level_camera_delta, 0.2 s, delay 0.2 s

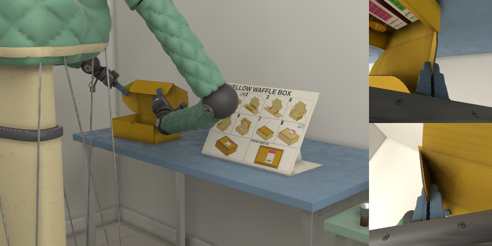R -108 302 2269, -16 -53 83, 43 72 55, 2. L -269 325 2416, 75 64 15, -11 -11 99, 2. Base. Camera 509, 0 19 98, 100 1 0

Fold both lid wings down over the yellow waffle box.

R494483493466501526498 L501498498500499498498 B500500500
